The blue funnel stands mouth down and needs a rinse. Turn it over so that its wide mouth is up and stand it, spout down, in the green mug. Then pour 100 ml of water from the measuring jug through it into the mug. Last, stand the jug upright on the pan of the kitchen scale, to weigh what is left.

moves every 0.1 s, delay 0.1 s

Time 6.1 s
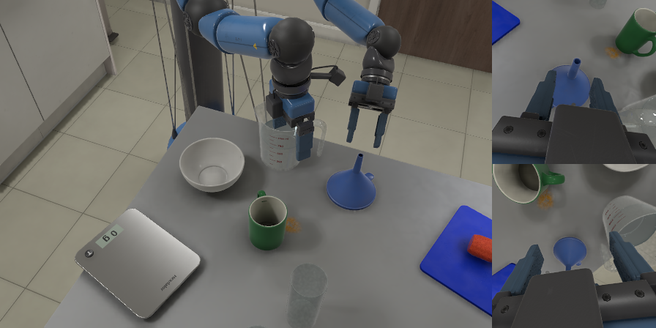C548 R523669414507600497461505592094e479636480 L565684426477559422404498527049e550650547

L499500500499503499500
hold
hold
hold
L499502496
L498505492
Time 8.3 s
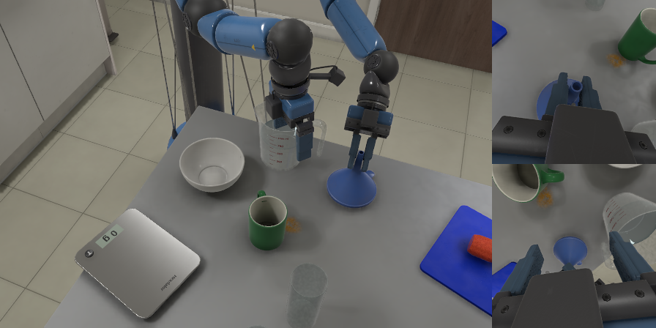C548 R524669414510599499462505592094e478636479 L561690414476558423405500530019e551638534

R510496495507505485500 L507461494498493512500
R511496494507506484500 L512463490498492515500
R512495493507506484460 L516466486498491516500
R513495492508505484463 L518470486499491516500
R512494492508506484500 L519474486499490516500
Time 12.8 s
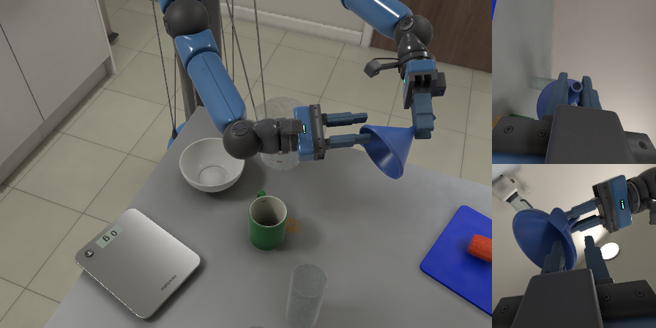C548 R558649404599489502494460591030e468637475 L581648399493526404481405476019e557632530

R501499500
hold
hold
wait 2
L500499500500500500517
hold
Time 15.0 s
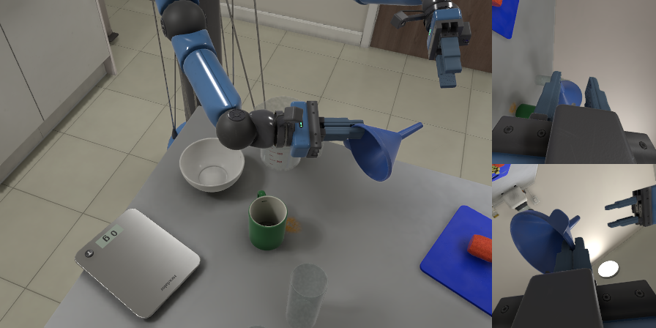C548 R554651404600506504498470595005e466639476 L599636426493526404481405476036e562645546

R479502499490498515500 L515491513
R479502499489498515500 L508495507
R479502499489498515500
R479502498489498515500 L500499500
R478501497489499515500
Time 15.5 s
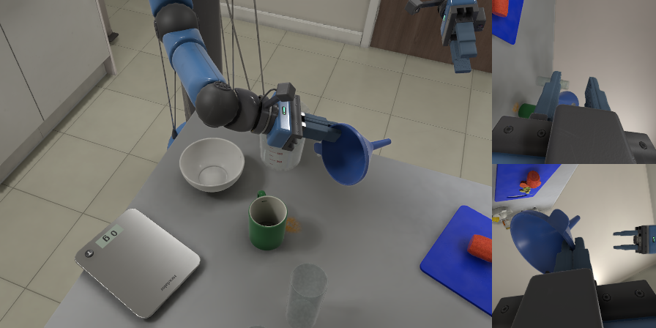C548 R542652403593535503501490600005e462642477 L605633431493526404481405476036e566645549

R478501498490499514500
R478501498490498514500 L500499501
R478501498489498515500
R479500498489498515500
R479501498490498515500
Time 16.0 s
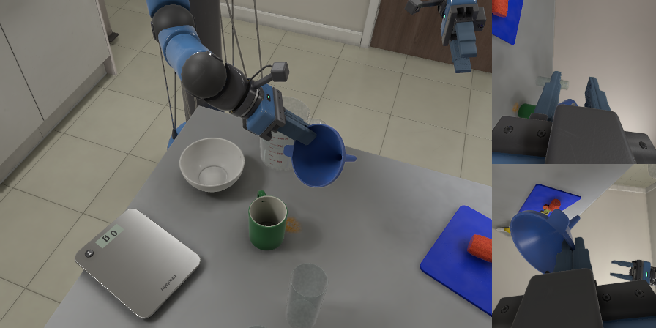C548 R530653402580560495498511599005e460643477 L605633431493526404481405476036e566645549

R479500497490498515500
R480500497489499515500
R481501497489499515500
R482502497490498515500
R483501497490498515500
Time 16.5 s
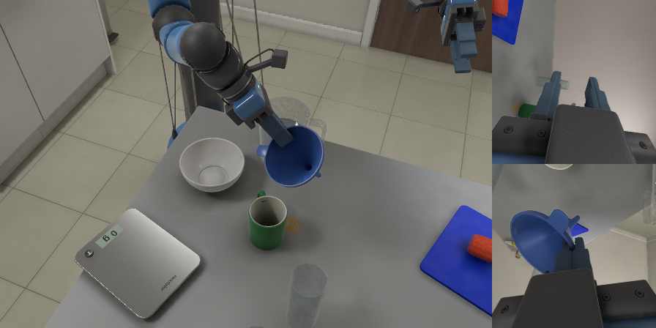C548 R518654400560578483489529595005e461643478 L605633431493526404481405476036e566645549

R484501497489499515500
R485503498489499515500
R487504498489498515500
R488505497490498515500
R490505498490499514500
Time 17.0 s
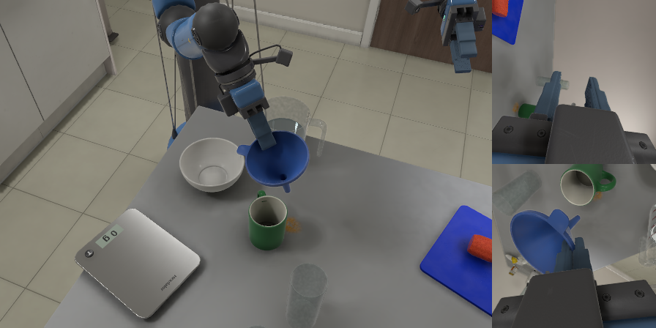C548 R510655398537587467476543587005e463645481 L605633431493526404481405476036e566645549

R493505498490499513500
R496505499492499511500
R498504499495499507500
R499502499497500504500
hold
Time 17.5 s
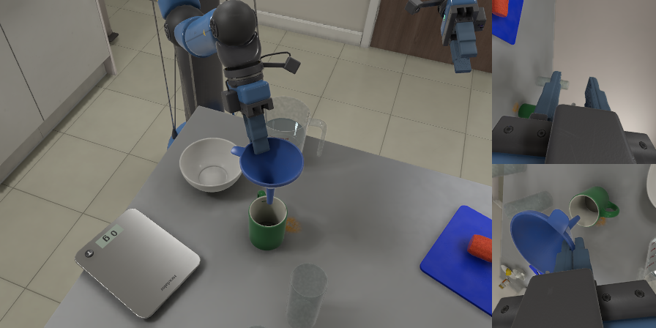C548 R507658397520587456465549580005e466648485 L605633431493526404481405476036e566645549

R499500501500500500500
hold
hold
R500506500
R500514500
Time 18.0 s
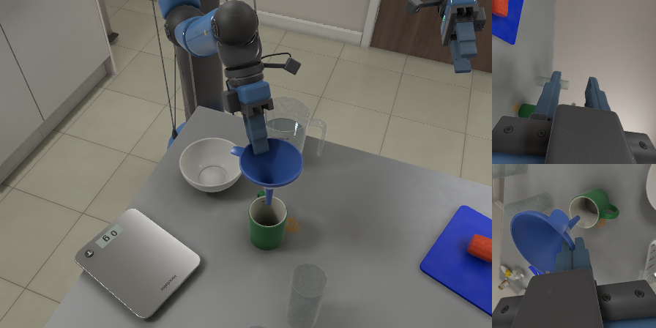C548 R507658397519587455465549580005e466648486 L605633431493526404481405476036e566645549

R500527500501500500500
R500537499
R499542500501500500500
R499540501
R500530501
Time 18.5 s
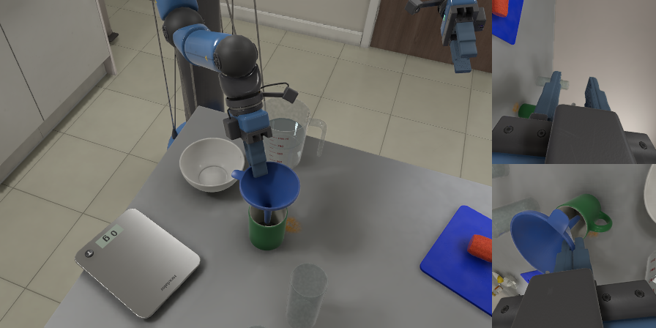C548 R507677397519588457465547581005e464652490 L605633431493526404481405476036e566645549

R500519500
R500513501
R500510501500500500525
hold
R500500500
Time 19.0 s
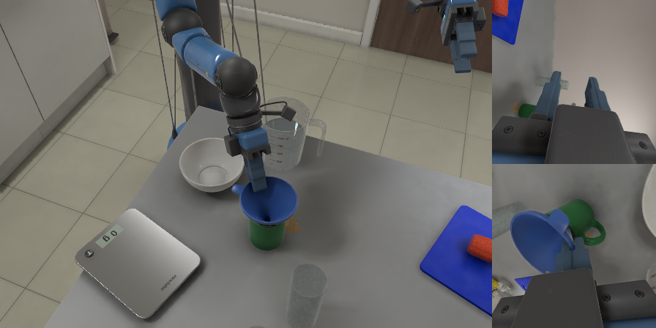C548 R507686397519588457465547581006e463654493 L605633431493526404481405476036e566645549

hold
hold
hold
hold
hold
R498494503
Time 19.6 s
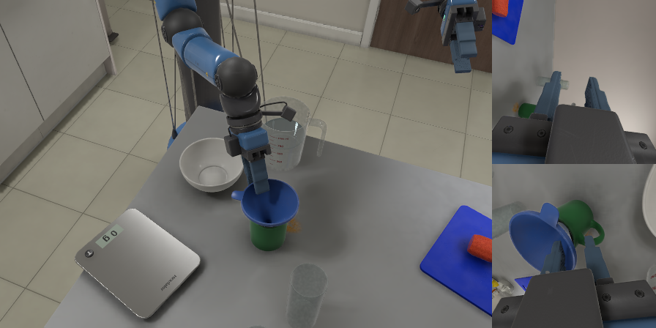C548 R507686397519588457465547581030e463654493 L605633431493526404481405476036e566645549

R497487506
R495477511500500501500
R494470515500499502500
R498473517498495507500
R504479519496492513500
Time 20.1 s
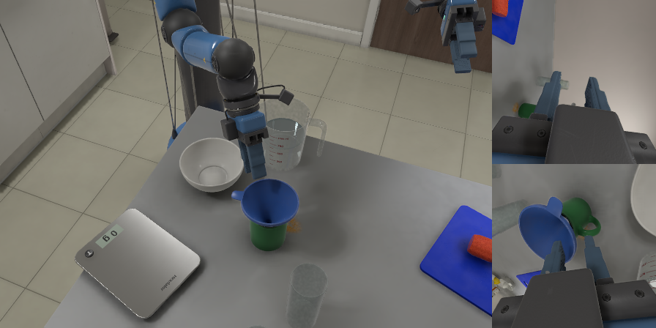C548 R505677402518588457464547580030e462655494 L605633431493526404481405476036e566645549

R512482522495490515500
R519483526495490515500
R525486531495491515500
R529489535495491515500
R532493537495491514500
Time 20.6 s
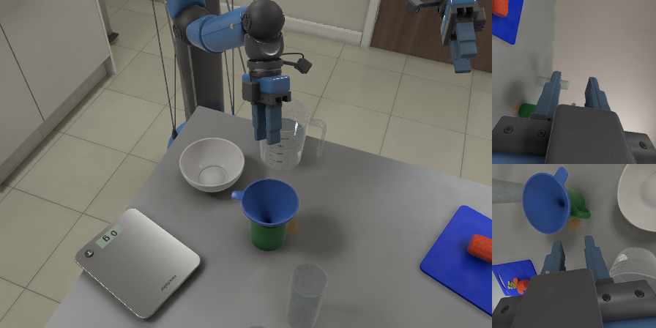C548 R513667415503587450439541568030e470656500 L605633431493526404481405476036e566645549

R533496537495492514500
R533500537495492514500
R534504536495492513500
R533509536495492514500
R532513535495492514500
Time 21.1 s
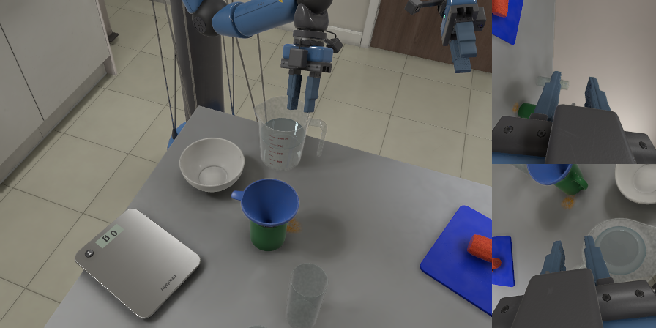C548 R531666436489580441420527553030e480656511 L605633431493526404481405476036e566645549

R529517532495492514500
R526520527494491515500
R520523519494491515500
R514525512494492514500
R507525501494493513500
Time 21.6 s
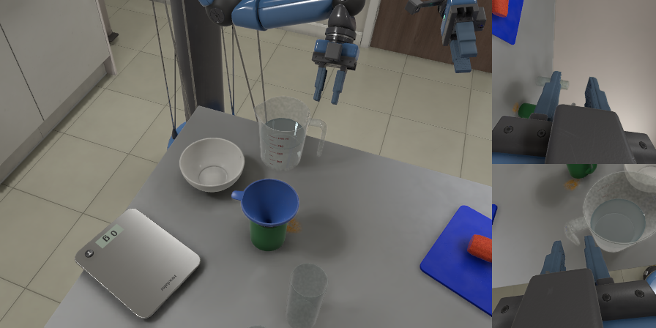C548 R546676451478568430407507537030e487655521 L605633431493526404481405476036e566645549

R502522493495493512500
R499515491497495508500
R498508492498497504500
R498503495499498502500
hold
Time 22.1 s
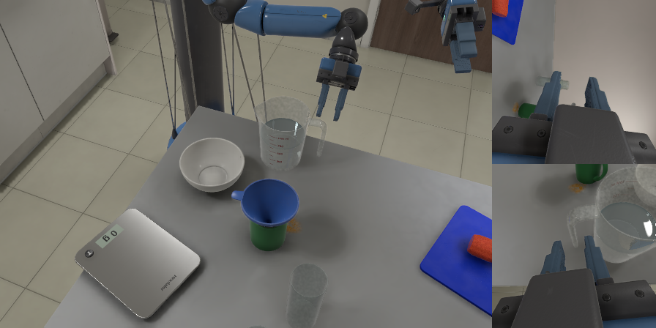C548 R548686449473557423404492527030e488654522 L605633431493526404481405476036e566645549

hold
R498503496
R496507491
R495510486
R494512483
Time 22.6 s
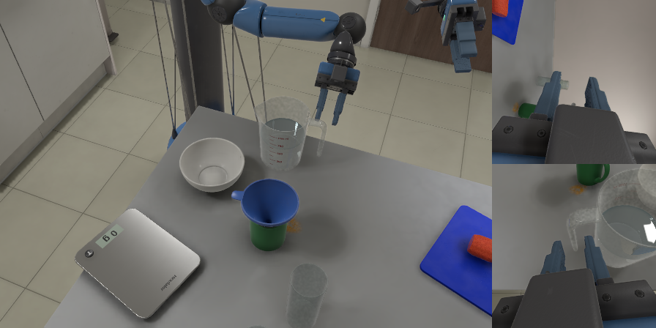C548 R547688447474557422404491526030e488654521 L605633431493526404481405476036e566645549

R494512482
R494512483500500500470
R495510485
R496508489
R498504494
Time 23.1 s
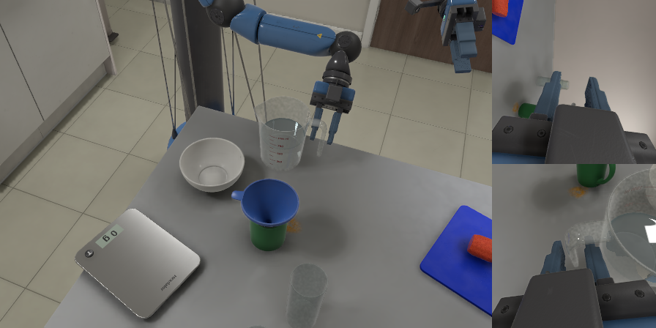C548 R544694437473557422404491526030e487653517 L605633431493526404481405476036e566645549

hold
hold
hold
hold
R499495501
